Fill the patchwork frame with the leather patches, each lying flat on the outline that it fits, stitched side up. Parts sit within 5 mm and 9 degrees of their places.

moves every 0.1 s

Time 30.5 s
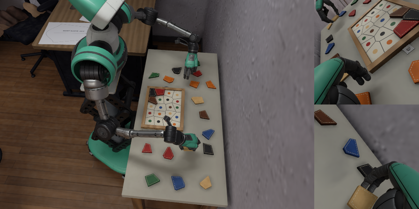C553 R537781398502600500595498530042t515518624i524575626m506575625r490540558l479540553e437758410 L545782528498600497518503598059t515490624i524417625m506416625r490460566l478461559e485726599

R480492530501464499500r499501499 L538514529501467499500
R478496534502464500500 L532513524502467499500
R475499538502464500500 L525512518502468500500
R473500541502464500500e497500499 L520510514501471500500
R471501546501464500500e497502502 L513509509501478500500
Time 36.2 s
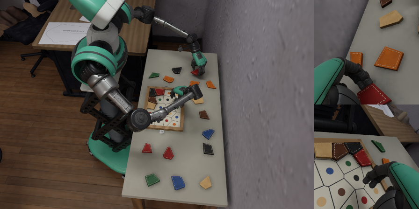C553 R530780470496600505453494588065t515506624i524587626m507587626r490541565l479539560e477727401 L562790540500600501443499582039t515482624i523428626m506428625r490460560l478460555e481727603

R551500498498533498500 L473479470501489501500i500504499r500499497l501499498
R544500498497533498500 L464479461501487502500
R538500499498533499500 L458480455501486502500
R530499500498531499500 L456482452501486502500r500499499l500499499
R523500499498528499500e498497495 L455485451501486501500
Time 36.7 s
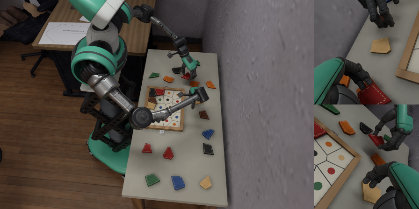C553 R549779469499600502506498600065t515506624i524587626m506587626r490541566l479539560e479727403 L543780519497600503426496567039t515482624i524428625m506428625r490459558l479459553e479726605

R515501500498522499500e498496494 L455490451501485502500
R509502500499515499500 L456496451500485502500
R504501500499508499500 L456499451500485502500
L456500451501485502500
R500500500 L456499451501485502500
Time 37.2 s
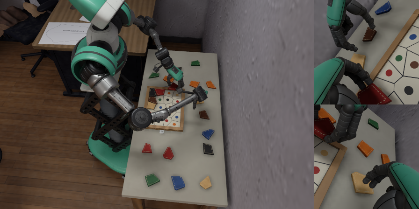C553 R553780468500600500525500597065t515506624i524587626m507587626r490541566l479539560e479726401 L521779495494600503412493546039t515482624i524428625m506428625r490458558l479458552e483738590

L456501451501486502500
L456504452500486502500e503525443
L456508452501486502500e498522441
L458511455501486502500e493520442
L461512458501486502500e488517445
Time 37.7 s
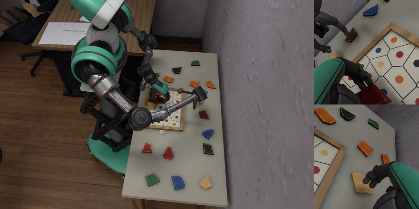C553 R553780468500600500524500597065t515506624i524587626m507587626r490541566l479539560e479726401 L499782471490600503403490524039t515482624i524428625m506428625r490458558l479458552e483750562

L467512465500486502500e485513454
L475510472500488502500e485509463
L483508482500491502500e488506475
L490507489500494501500e492504485
L496504495
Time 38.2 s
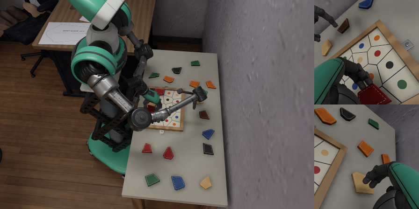C553 R553780469500600500524500597065t515506624i524587626m507587626r490541566l479539560e479726401 L489787460488599501401488507039t515482624i524428625m506428625r490458558l479458552e477755545

hold
hold
hold
L499504499500499500500
L498508497501498500500
L498511497
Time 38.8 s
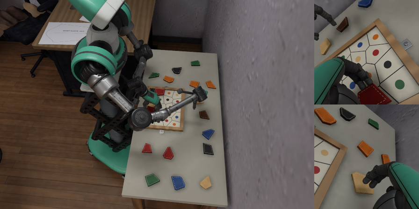C553 R553780469500600500524500597065t515506624i524587626m507587626r490541566l479539560e479726401 L489788460488599501401488506039t515482624i524428625m506428625r490458558l479458552e476755544

L499511498
L500509500
L500506501
L499502502
hold
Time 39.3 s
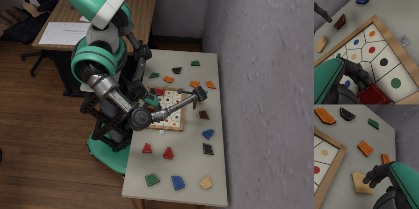C553 R553780469500600500524500597065t515506624i524587626m507587626r490541566l479539560e479726401 L489792459488599502401488505039t515482624i524428625m506428625r490458558l479458552e475756544

L499500502
hold
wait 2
Lt500496500i500502500m500502500
Lt500499500i500501500m500501500
L500499500t500501500i500499500m500499500
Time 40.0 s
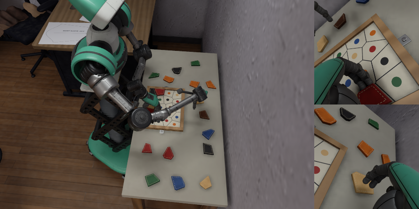C553 R553780469500600500524500597065t515506624i524587626m507587626r490541566l479539560e479726401 L489792460488599502401488505040t515483625i524428625m506428626r490458558l479458552e475756545

L500498500t500501500i500498500m500498500
L500493500t500502500i500497500m500497500
L500487501500501500500t500503500i500497500m500497500
L504482507500503500500t500508500i500490500m500491500r500500502l500501502
L510481516500506500500i500489500m500490500l500502504
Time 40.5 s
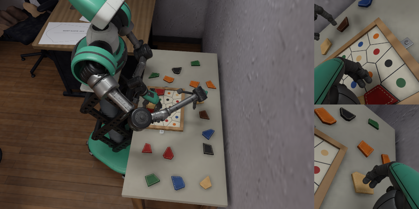C553 R553780468500600500524500597065t515506624i524587626m507587626r490541566l479539560e479726401 L490787461488599502401488508053t515489625i524421626m506421626r490459559l478459553e476756545

L519480528500511499500r500501506l500500503e518491534
L527481538500516498500l501501505e521486549
L533484547499519498500r500501505l501501503e518482563
L535488552499520498500r500500502l501501503
L537493555500521498500r500500502
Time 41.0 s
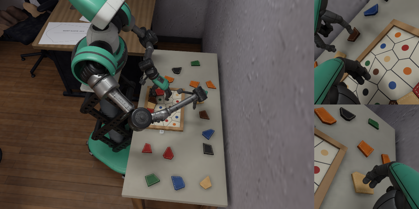C553 R553780469500600500524500597065t515506624i524587626m507587626r490541566l479539560e479726401 L502780480491600504406490533062t515492625i524415625m506415626r490460565l479461559e484749570

L537497555500521498500l500500501
L537500555500521499500
L537500555499520499500
L538500555499520499500e484458553
R500500502 L538500554499520498500e484458545
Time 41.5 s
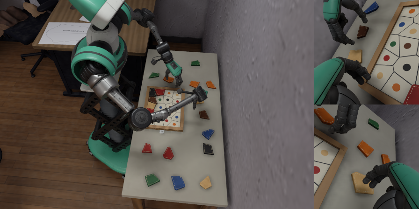C553 R553780469500600500524500597065t515506624i524587626m507587626r490541566l479539560e479726401 L523779510495600505426493566062t515492625i524415625m506415626r490460566l479461560e479731602

R501500509 L538501554499521498500
R501501518 L537504555498521499500
R503502532 L538508555498521499500
R504504544 L538512555498520499500
R505508556 L538515555499521499500
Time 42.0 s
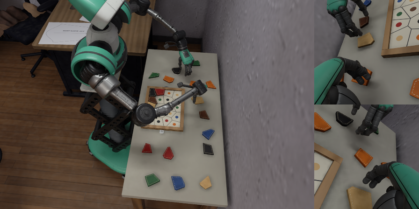C553 R554781480500600500524500597065t515506624i524587626m506587626r490541566l479539560e483727408 L540782535498600504450496586062t515492625i524415625m506415626r490460566l479461560e473718613

R506512561 L538515555499521499500
R506513564 L538514554499521499500
R505513562e516501549 L537513553499521500500
R504511554e512499545 L532512546499520500500
R503510543e508499539 L525511537499518499500
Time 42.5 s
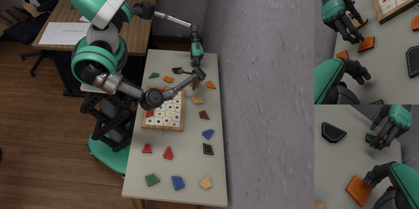C553 R557788512500600499524501597065t515506624i524587626m506587626r490541566l479539560e491729431 L560789563499600501486499599062t515492625i524415625m506415626r490460566l479461560e480721607

R503508528501500500500e504500528 L517509525499514499500
R501507517 L510506515500510499500
L504504507
R499501502 L501501503501502500500
hold
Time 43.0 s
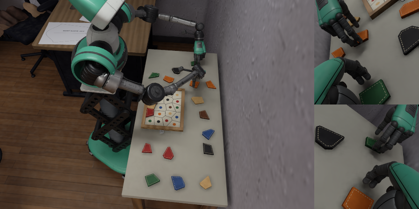C553 R557790518500600500524500597065t515506624i524587626m507587626r490541566l479539560e492729440 L563791568500600500498500600062t515492625i524415625m506415626r490460566l479461560e487723600

hold
hold
R502507499t500505500i500497500m500495500
R502513498499501499500
R501514498m500495500
R501508499t500504500i500497500m500495500
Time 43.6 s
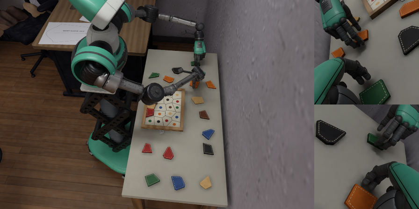C553 R558794518500600499525501597057t515511624i524584626m506582626r490541566l479539560e492730441 L563791568500600500498500600062t515492625i524415625m506415626r490460566l479461560e487723600

R501504500t500504500i500497500m500495500
R500501500t500504500i500497500m500495500
Rt500504500i500496500m500494500
Rt500504500m500494500
Rt500499500i500495500m500499500 L500500499
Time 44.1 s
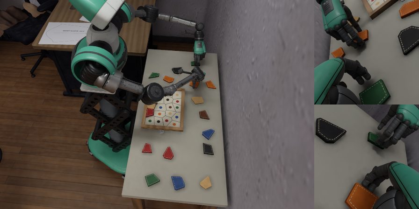C553 R558795518501600500525500597048t515515625i524580626m506577626r490541566l479539560e491730442 L563791568500600500498500600062t515492625i524415625m506415626r490460566l479461560e487723600

Ri500494500
Ri500494500
Ri500493500
Rt500501500i500497500m500499500
Rt501506500i500496499m500497499l500500499
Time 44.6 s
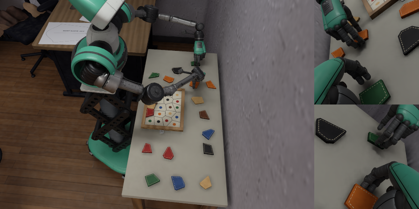C553 R558795518501600500525500597048t515512625i524575626m506576626r490541566l479539560e491730442 L563791568500600500498500600062t515492625i524415625m506415626r490460566l479461560e487723600

R500497499t501510499i499496499m500496499r500500497l500500497
R499492499t501509499
R494484497500499500500t501509499i499495499m500496499r500500497
R486480493501498500500r500500497l501501498
R474479487502497499500t500508499l501501498
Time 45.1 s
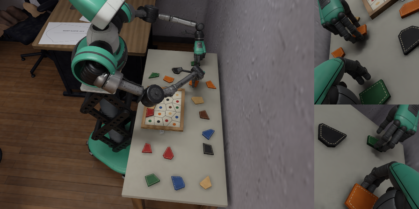C553 R556790517501600500524500597045t515514624i524574626m507575625r490541562l479540556e491730436 L563791568500600500498500600062t515492625i524415625m506415626r490460566l479461560e487723600

R464479482503496499500r500500497l501501498
R452479476503495499500r500501497l500500498e482502445
R445481473504495499500e476500443
R443491472504495499500r500501498l500501498
R446502475504495500500
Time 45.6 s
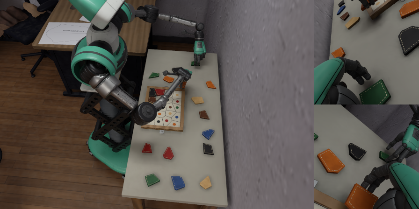C553 R533781506504600506516494598045t514514624i524574626m507575625r490542558l479540553e481731410 L563791568500600500498500600062t515492625i524415625m506415626r490460566l479461560e487723600

R455509479503495500500
R465510484503495500500
R477509489502496500500
R486507493501497500500
R494504497
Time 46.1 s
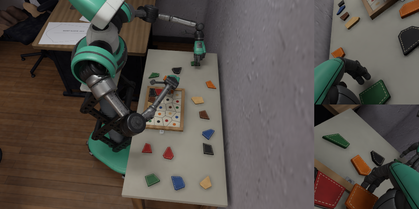C553 R517785498504599510509489599045t514514624i524574626m507575625r490542558l479541552e470733399 L563791568500600500498500600062t515492625i524415625m506415626r490460566l479461560e487723600

hold
hold
hold
R500505498501502500500
R500509497501503499500
R500513497
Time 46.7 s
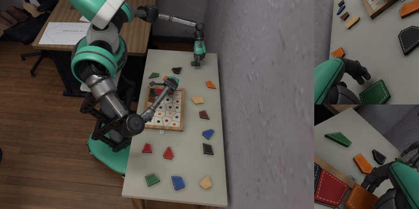C553 R517788497504599511511489599045t514514624i524574626m507575625r490542558l479541552e469734398 L563791568500600500498500600062t515492625i524415625m506415626r490460566l479461560e487723600

R500511499
R500509500500501500500
R499505501
R499502501
R498501501
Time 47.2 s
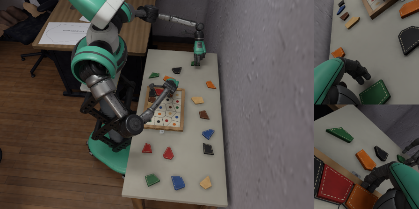C553 R517791497505599511512489599045t514514624i524574626m507575625r490542558l479541552e468735398 L563791568500600500498500600062t515492625i524415625m506415626r490460566l479461560e487723600

R498501501
Rt503508499r500501499
hold
hold
R499501502500501502500
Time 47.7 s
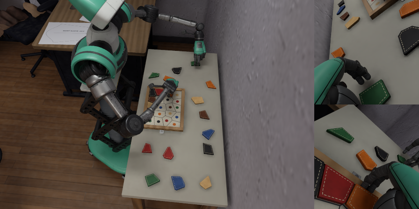C553 R516791497505599511512489599045t514514624i524574625m507575625r490543557l479541552e468735399 L563791568500600500498500600062t515492625i524415625m506415626r490460566l479461560e487723600

R498501502500502503500
hold
hold
hold
Rt501504500i500498500m500498500
R500500500t500499500i500499500m500499500
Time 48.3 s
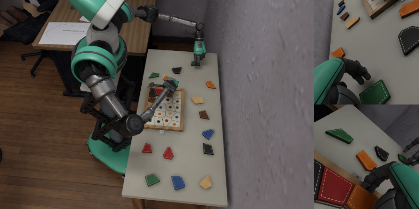C553 R516791498503599510514489598045t514514624i524574626m507575625r490543557l479541552e468735399 L563791568500600500498500600062t515492625i524415625m506415626r490460566l479461560e487723600

Ri500501500m500501500
R500499500t500498500i500502500m500502500
R500494499t500498500i500503500m500503500
R500487499500501500500t500497500i500503500m500503500
R505482498499505500500t501492500i500510500m500509500r500499502l500499502
